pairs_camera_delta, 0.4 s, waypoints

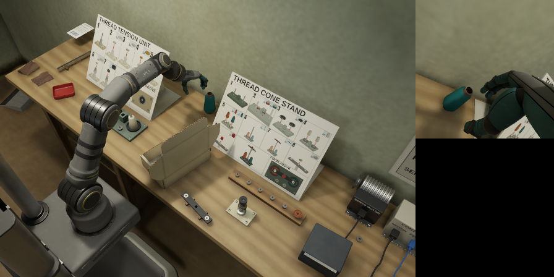R -50 -192 1374, 12 60 79, 91 -39 16, 52, tips 13 7 105, 20 72 105, 6 71 105. Base. Camera 1108, 0 -63 -78

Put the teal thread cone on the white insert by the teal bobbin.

position x=+58 y=-15 z=+44 rotation rx=+1.4 ry=+3.7 rz=+1.0 grip=+1 thumb thumb_x=+0 thumb_y=+0 thumb_z=+0 middle middle_x=+0 middle_y=+0 middle_z=+0 | base forward=+0 left=+0 turn_left=+0.0
